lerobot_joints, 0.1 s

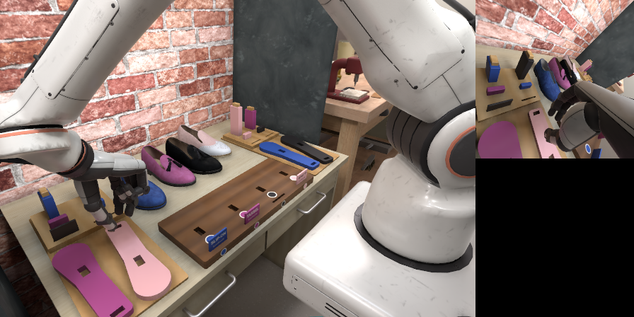R joints -43 37 97 -62 75 104, 554 278 89, -4 -2 -100, 53 -85 0, 28, tips 21 41 177, 34 91 178, 8 91 178, -14 57 94, -30 56 84. Torso joints 508. Base. Camera 28 453 495, 60 -64 -48, -73 -68 0
{"j1.pos": -43.0, "j2.pos": 36.7, "j3.pos": 97.4, "j4.pos": -61.8, "j5.pos": 74.7, "j6.pos": 104.0, "grip.pos": 21, "thumb_x.pos": 21.1, "thumb_y.pos": 41.4, "thumb_z.pos": 176.8, "index_x.pos": 34.1, "index_y.pos": 91.2, "index_z.pos": 177.7, "middle_x.pos": 8.5, "middle_y.pos": 91.1, "middle_z.pos": 177.7, "ring_x.pos": -13.7, "ring_y.pos": 56.8, "ring_z.pos": 93.8, "little_x.pos": -30.1, "little_y.pos": 55.5, "little_z.pos": 84.2, "t1.pos": 508.1, "forward.pos": 0.0, "left.pos": 0.0, "turn_left.pos": 0.0}

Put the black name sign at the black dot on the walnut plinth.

{"j1.pos": -42.0, "j2.pos": 36.0, "j3.pos": 98.6, "j4.pos": -65.2, "j5.pos": 60.8, "j6.pos": 98.3, "grip.pos": 21, "thumb_x.pos": 21.3, "thumb_y.pos": 41.5, "thumb_z.pos": 176.9, "index_x.pos": 34.1, "index_y.pos": 91.3, "index_z.pos": 177.7, "middle_x.pos": 8.4, "middle_y.pos": 91.2, "middle_z.pos": 177.7, "ring_x.pos": -13.8, "ring_y.pos": 56.8, "ring_z.pos": 93.8, "little_x.pos": -29.8, "little_y.pos": 55.5, "little_z.pos": 84.4, "t1.pos": 508.0, "forward.pos": -0.1, "left.pos": 0.0, "turn_left.pos": 0.0}
